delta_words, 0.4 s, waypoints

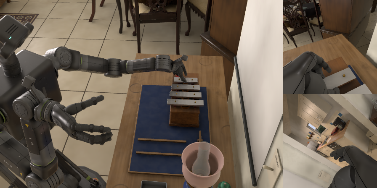R -129 604 570, 97 -2 23, 23 8 -97, 96, tips 15 -12 123, 21 106 124, 4 106 125, -13 107 122, -28 104 102. L 180 1069 1261, 47 88 -7, -16 1 -99, 25, tips 15 -19 125, 15 -74 125, 7 -43 74, -10 -40 66, -21 -39 59. Base. Camera 1233, -3 68 73, 100 5 0

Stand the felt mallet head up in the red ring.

R right 0 tipaway 0 L right 9 up 11 near 128 tipaway 2 cw 27 tipright 1 close 1t500500500i500501500m500500500r500500500l501500500 B500500500
